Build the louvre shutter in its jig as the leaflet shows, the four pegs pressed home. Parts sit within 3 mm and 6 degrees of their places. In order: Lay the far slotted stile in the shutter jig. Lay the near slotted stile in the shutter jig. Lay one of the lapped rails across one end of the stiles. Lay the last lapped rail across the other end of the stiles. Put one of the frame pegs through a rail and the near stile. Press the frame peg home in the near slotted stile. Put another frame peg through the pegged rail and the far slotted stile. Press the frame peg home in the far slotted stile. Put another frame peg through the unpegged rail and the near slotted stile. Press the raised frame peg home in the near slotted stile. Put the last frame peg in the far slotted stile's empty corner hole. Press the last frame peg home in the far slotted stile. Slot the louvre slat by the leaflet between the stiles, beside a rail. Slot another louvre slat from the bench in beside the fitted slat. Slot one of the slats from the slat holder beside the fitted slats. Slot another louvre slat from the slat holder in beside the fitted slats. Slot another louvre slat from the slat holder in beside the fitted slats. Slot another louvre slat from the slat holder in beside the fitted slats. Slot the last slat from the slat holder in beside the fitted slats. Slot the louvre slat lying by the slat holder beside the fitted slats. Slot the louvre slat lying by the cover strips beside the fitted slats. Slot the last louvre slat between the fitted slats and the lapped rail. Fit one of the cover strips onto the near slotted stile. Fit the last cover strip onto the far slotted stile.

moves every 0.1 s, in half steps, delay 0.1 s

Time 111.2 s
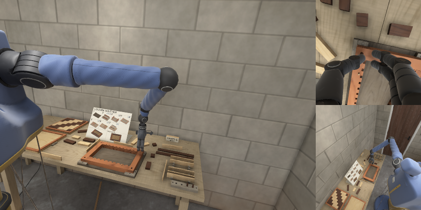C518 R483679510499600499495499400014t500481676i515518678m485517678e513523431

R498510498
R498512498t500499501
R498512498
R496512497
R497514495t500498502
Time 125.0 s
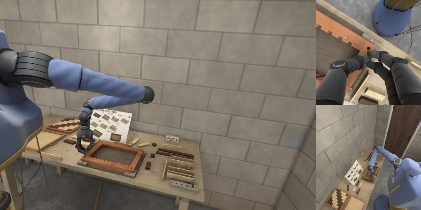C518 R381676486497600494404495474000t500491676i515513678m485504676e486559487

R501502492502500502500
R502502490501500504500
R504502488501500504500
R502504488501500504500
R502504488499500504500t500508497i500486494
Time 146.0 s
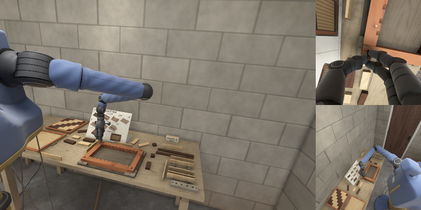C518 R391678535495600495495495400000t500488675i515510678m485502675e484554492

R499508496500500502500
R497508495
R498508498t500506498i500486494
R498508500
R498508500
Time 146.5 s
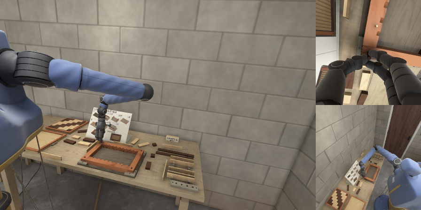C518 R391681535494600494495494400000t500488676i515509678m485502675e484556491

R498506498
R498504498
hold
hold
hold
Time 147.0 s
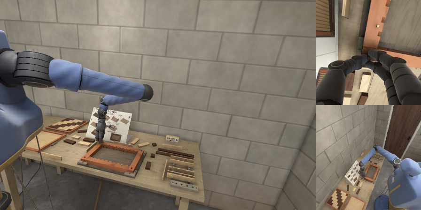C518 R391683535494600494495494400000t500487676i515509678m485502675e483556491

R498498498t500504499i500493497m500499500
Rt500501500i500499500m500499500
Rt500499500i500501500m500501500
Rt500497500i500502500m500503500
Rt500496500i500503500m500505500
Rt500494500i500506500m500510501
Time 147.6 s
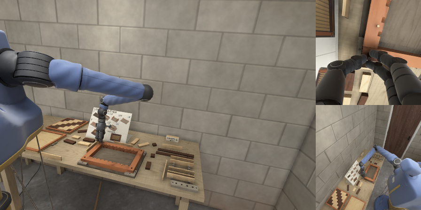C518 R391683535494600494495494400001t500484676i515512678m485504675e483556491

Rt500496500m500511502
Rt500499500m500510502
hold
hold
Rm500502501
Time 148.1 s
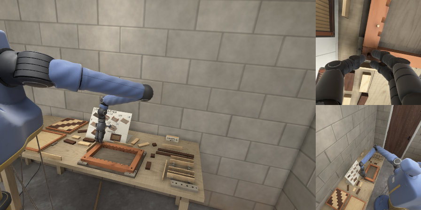C518 R391683535494600494495494400013t500481676i515517678m485517678e483556491

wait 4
R500496498
hold
hold
hold
R499480496
R499466494
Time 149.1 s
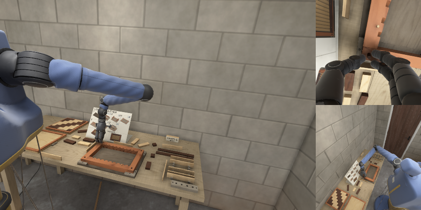C518 R391683535494600494495494400013t500481676i515517678m485517678e484556491

R501466482505500495500
R501480472508502491500
R499492469507502493500
R500502478505500495500
R500502488
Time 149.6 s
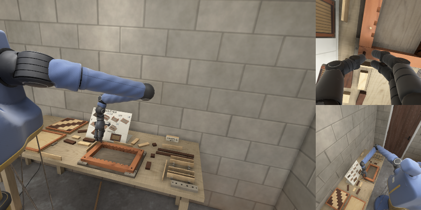C518 R392677530498600499494499400013t500481676i515517678m485517678e485554489

hold
hold
hold
R498500498
R498504498
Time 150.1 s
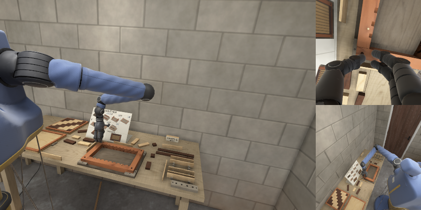C518 R392678529499600499494499400013t500481676i515517678m485517678e485555489

R498508498
R498510498
R499510496t500499500
R499510496
R498512498t500498501
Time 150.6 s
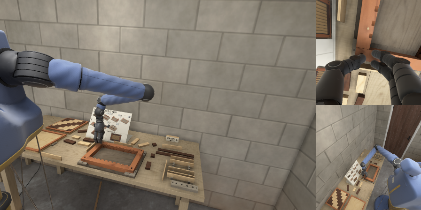C518 R392681529499600499494499400013t500482676i515517678m485517678e485556489

R498514498
R498516498
R498518498t500497502
R499516496t500496503
R499510496
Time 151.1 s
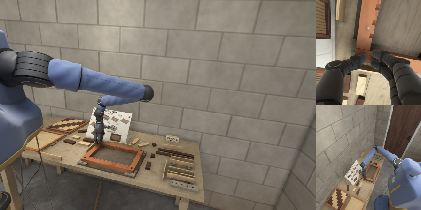C518 R392683529499600500494500400011t500484675i515517678m485517678e485557489

R499510494498500500500t500494503
hold
Rt500493503
Rt500493503
R501500496
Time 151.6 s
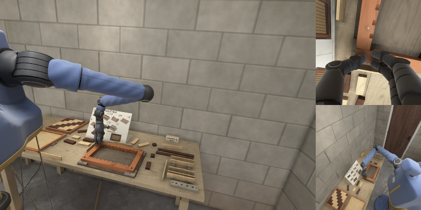C518 R392683529499600501494501400011t500483676i515517678m485517678e485557489

R503482496496500501500t500492504e504486499
R522470504496504501500e516474486
R555466513496508499500t500499500e532468467
R583474516496508499500t500504498e540466452
R594482517498508500500e541466446
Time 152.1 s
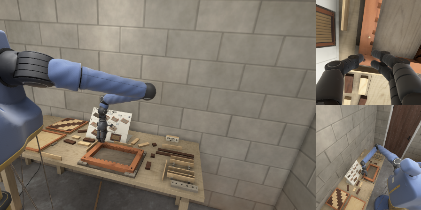C518 R403677531499600498490498401017t500478678i515517678m485517678e490551483

R596490520498510500500e537470449
R598496520498510500500t500502499
R596502520498510500500
R594508520498510500500
R594514520498510500500
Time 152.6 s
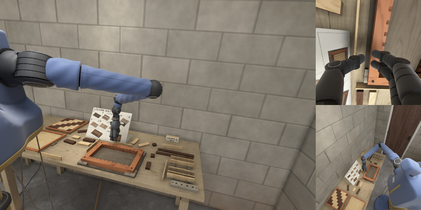C518 R429677537498600495481495402014t500481677i515517678m485517678e498544471

R592518519500510500500
R580520517500508500500
R559522512500506500500
R534518506500504498500
hold
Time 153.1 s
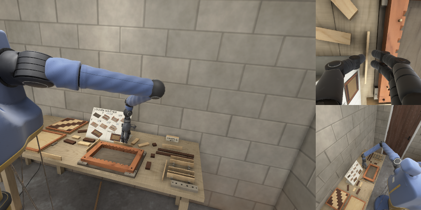C518 R447684541498600494475494403014t500481677i515517678m485517678e500544467

hold
R496496497
hold
hold
R498514498
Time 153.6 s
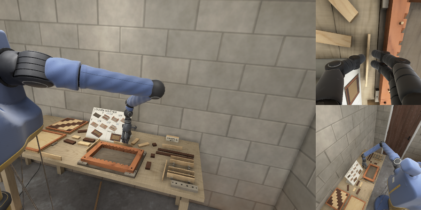C518 R447684541498600495475494403014t500481677i515517678m485517678e500544467

R498530498
R496534497
R498526498e491508515
R498514498500500500500
hold
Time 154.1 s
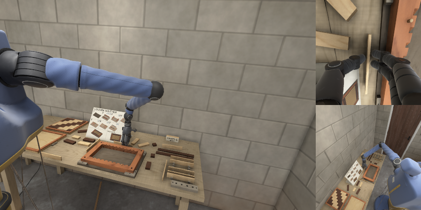C518 R447691541498600494475494403014t500481677i515517678m485517678e499546470

hold
Rt500504500i500495500m500496500
Rt500505500i500494500m500495500
Rt500505500m500495500
Rt500505500i500494500m500495500
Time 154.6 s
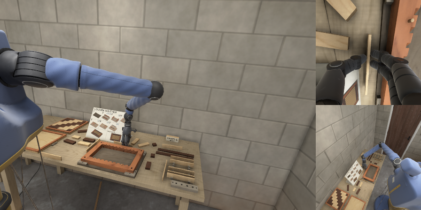C518 R447691541498600494475494403006t500485677i515513679m485513678e499546469

Rt500500499i500499500m500495500
Rt500504498i500496498m500497498
Rt500510495i500492496m500493496
Rt500517492i500487494m500490494
Rt500518492i500487494m500488495
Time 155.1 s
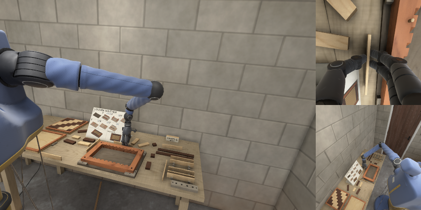C518 R447691541498600494475494403002t500486676i515511678m485511677e499546469

hold
Rt500516493
hold
hold
R498474498
R497450495498502500500
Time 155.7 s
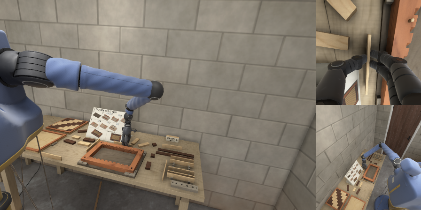C518 R447691541498600494475494403002t500487676i515511678m485511678e499546469

R491438490491514503500
R486442486485528504500
R481448481481534505500
R478454474481536507500
R473458469482536509500
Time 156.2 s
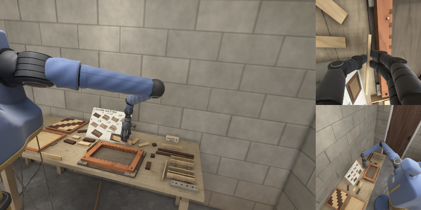C518 R444677538493599485457483411001t500487676i515511678m485511678e500542468

R472462463482536509500
R468466458482534509500
R466472458484534512500
R465478456484536514500
R465482454486536514500
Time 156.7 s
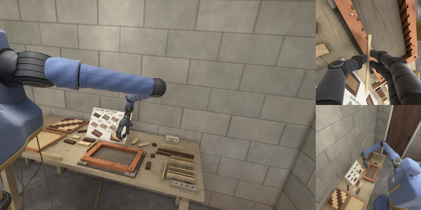C518 R436669528478595476434467433001t500487676i515511678m485511678e503540462

R463486453488536514500
R463488453487536516500
R463492451489536518500
R463496451491536519500
R464500449491536519500
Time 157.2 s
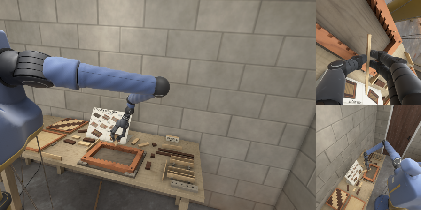C518 R426666516458587476421452461001t500487676i515511678m485511678e507536451

R464502449493536519500
R464508449495536519500
R463512451495536519500
R467518452497536520500
R467522454499536520500
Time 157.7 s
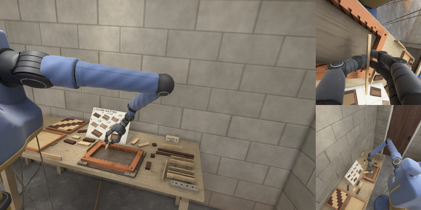C518 R416668504439578486422438491001t500487676i515511678m485511678e511530439

R471530457499538520500
R474536461501536518500
R483534471501530516500
R487526480502524512500
R494514489503514507500
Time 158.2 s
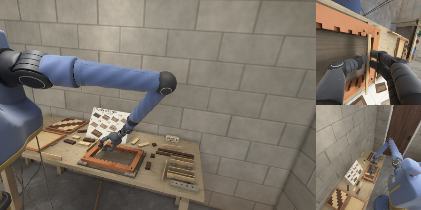C518 R410676495426568505433427513001t500487676i515511678m485511678e512529434

hold
hold
hold
hold
R496500497502502500500
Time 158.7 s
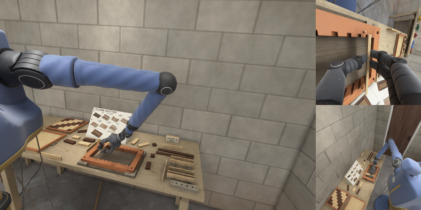C518 R409678494426566508435425515001t500487676i515511678m485511678e512529434

R492502499502502502500
R490504498501502504500
R490504498501502504500
R492504499502504502500
R492506499500504500500
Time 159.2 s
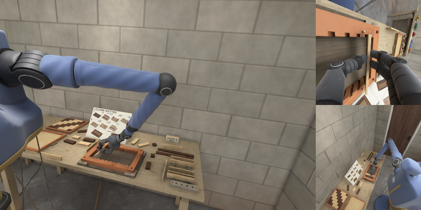C518 R408679495424564510438423515001t500487676i515511678m485511678e512531435

R494504499498504500500
R496504499496502501500
R496502501
R495502503
R495500503
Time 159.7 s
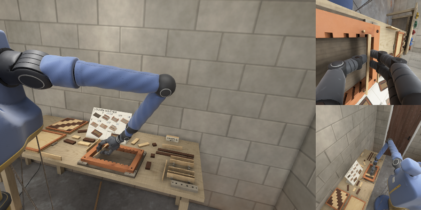C518 R407681495424564511438423518001t500487676i515511678m485511678e511532437

R496500501
R496500499502502498500
R496502497
R496502497504500499500
R496502497504500499500
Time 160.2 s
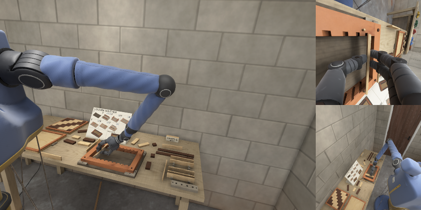C518 R406682496424564512438424518001t500487676i515511678m485511678e511533437

R499504496506500499500
R499504496506500499500
R496504497504500499500
R492504497502502498500
R490504496502502498500
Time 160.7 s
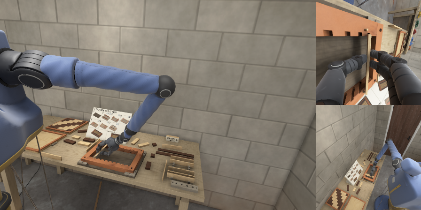C518 R406683496425564514437423514001t500487676i515511678m485511678e511534437

R490504496502502500500
R492502497502502500500
Rt500515493m500487494
hold
hold
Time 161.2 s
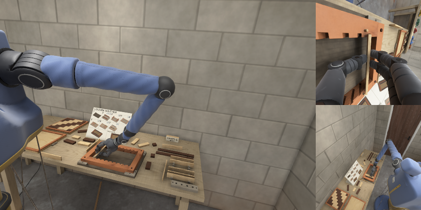C518 R404685495425564516438423514001t500487676i515511678m485511678e511535438

R492504499
R486510502500500498500
R481514503
R481514503500500498500
R484514501499500496500
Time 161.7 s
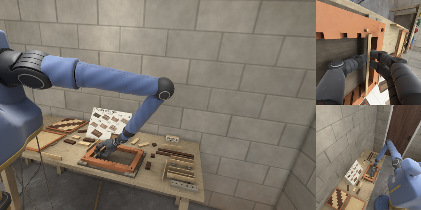C518 R401687496425565516437424514001t500487676i515511678m485511677e510538441

R486510500
hold
Rt500511495i500490496m500490496
R498496498t500504499i500497499m500497499
R496496499t500499500i500501500m500501500
Rt500498500i500502500m500502500
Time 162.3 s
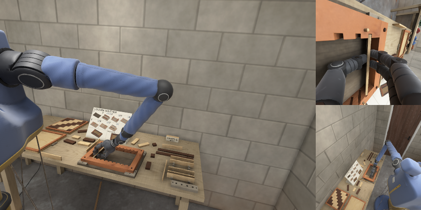C518 R399689496427566516436425515003t500486676i515511678m485512678e510540442

Rt500497500i500503500m500503500
Rt500497500i500503500m500503500
hold
hold
hold
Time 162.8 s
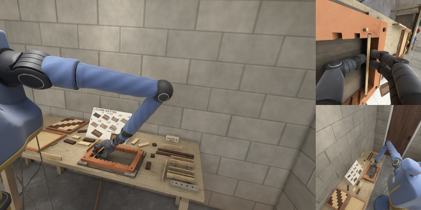C518 R399689497427566516436425515010t500483676i515515678m485515678e510540442

R513482494t500499500
R524464492
R519452493i500502500m500501500
R502450500498500500500
R483458515496500487500
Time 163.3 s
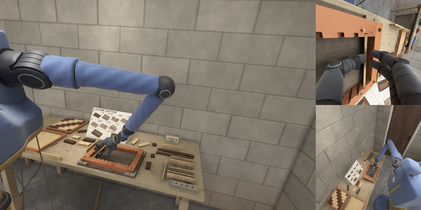C518 R402681496427566516436425515012t500482676i515516678m485516678e511533437

R471470530492500472500m500501500
R462478536492498464500t500499500
R459482540492498462500m500501500
R459488540490498462500e481538566
R457490540490498460500e472546587
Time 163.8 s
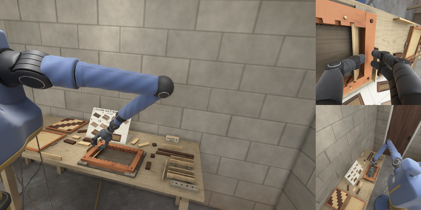C518 R395676505448585510418447519014t500481676i515517678m485517678e509537444

R456494544491498458500e460552609
R454496543493498458500e445558623
R457502540492498460500
R459504538492498460500
R460506536492498462500
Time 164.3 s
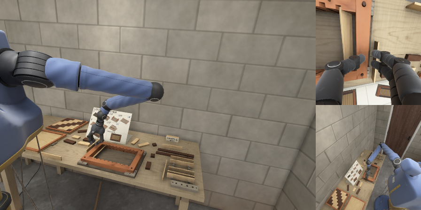C518 R385677516479598503404479520014t500481676i515517678m485518678e495551475

R460510536492500462500
R462514534492500462500
R462516532492498462500
R467516529494498465500e382524616
R472514522495500471500e392502600
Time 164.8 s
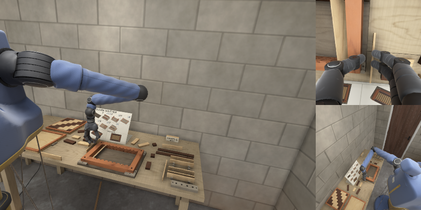C518 R377681525510599497402510519014t500481676i515517678m485518678e468561507

R482510513497500479500e424492569
Re462494532
hold
hold
hold
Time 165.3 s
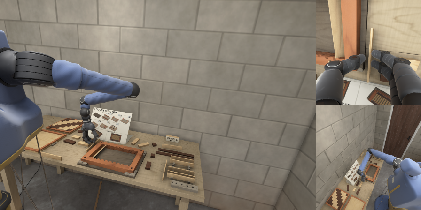C518 R375682527518598496404519519014t500481676i515517678m485518678e458559516

R496498499
hold
hold
R498510498e497490506
R501524496e490484513
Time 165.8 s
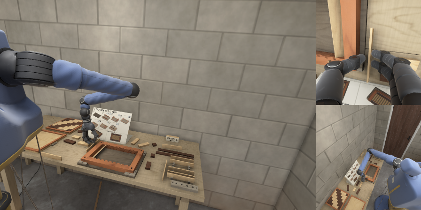C518 R375684527518598495404519519014t500481676i515517678m485518678e457559517

R500530498e485482516
R498528498e483484515
R498524498e488486512
R498518498e493492507
Re498496502
